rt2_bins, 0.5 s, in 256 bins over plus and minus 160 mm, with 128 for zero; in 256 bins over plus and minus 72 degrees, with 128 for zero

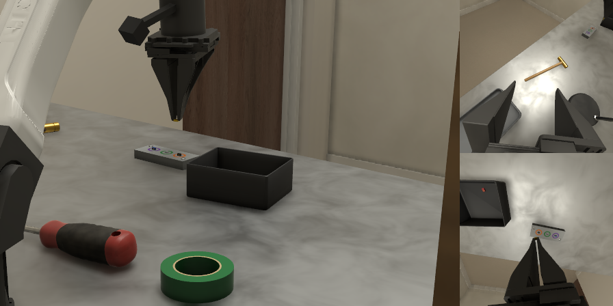R 440 -113 75, 6 0 -100, -52 85 -3, 5. L 369 315 118, 58 -50 -65, -72 -68 -12, 75. Camera -179 -813 291, 69 67 -28, 70 -71 2

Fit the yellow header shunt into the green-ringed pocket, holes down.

0 134 152 105 128 129 185 255 128 128 128 128 128 128 0
